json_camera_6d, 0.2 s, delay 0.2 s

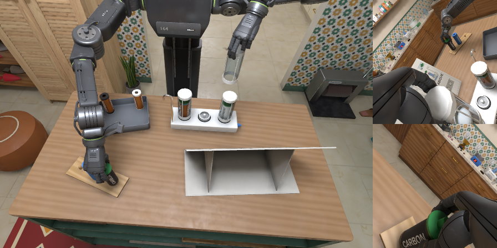R -268 162 709, -1 59 81, 3 81 -59, 31, tips 13 15 104, 20 58 105, 5 58 105, -8 35 48, -18 34 43. L 168 -242 706, -1 59 81, 58 -65 49, 49, tips 13 -6 104, 20 -68 105, 6 -67 105, -8 -36 47, -18 -35 43. Base. Camera 775, 2 -59 -80
{"right": {"position": [-0.268, 0.162, 0.709], "rotation": [1.000, -0.014, 0.028, 0.028, 0.808, -0.588], "gripper": 0.031, "thumb": [0.013, 0.015, 0.104], "index": [0.020, 0.058, 0.105], "middle": [0.005, 0.058, 0.105], "ring": [-0.008, 0.035, 0.048], "little": [-0.018, 0.034, 0.043]}, "left": {"position": [0.168, -0.242, 0.706], "rotation": [-0.812, -0.477, 0.335, 0.583, -0.650, 0.487], "gripper": 0.049, "thumb": [0.013, -0.006, 0.104], "index": [0.020, -0.068, 0.105], "middle": [0.006, -0.067, 0.105], "ring": [-0.008, -0.036, 0.047], "little": [-0.018, -0.035, 0.043]}, "base": [0.000, 0.000, 0.000]}

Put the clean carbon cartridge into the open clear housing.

{"right": {"position": [-0.206, 0.091, 0.699], "rotation": [0.996, -0.061, 0.066, 0.089, 0.807, -0.584], "gripper": 0.016, "thumb": [0.015, 0.045, 0.094], "index": [0.018, 0.043, 0.100], "middle": [0.005, 0.042, 0.098], "ring": [-0.009, 0.036, 0.047], "little": [-0.018, 0.034, 0.043]}, "left": {"position": [0.167, -0.243, 0.706], "rotation": [-0.812, -0.477, 0.335, 0.583, -0.650, 0.488], "gripper": 0.035, "thumb": [0.014, -0.040, 0.097], "index": [0.018, -0.051, 0.102], "middle": [0.005, -0.052, 0.101], "ring": [-0.008, -0.036, 0.046], "little": [-0.018, -0.035, 0.043]}, "base": [0.000, 0.000, 0.000]}
